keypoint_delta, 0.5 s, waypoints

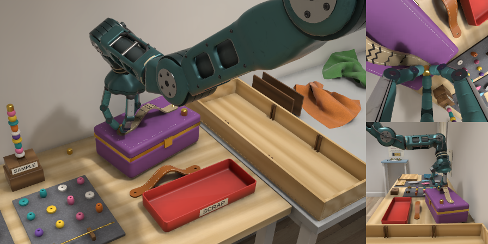R -132 636 929, -11 98 -16, -56 -19 -80, 11, tips 0 -15 151, 12 7 151, -11 6 151. Base. Camera 754, 2 56 83, 100 -3 0

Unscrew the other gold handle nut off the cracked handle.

R488500503507498489541502499t500514493i482488487m517489489 B500500500
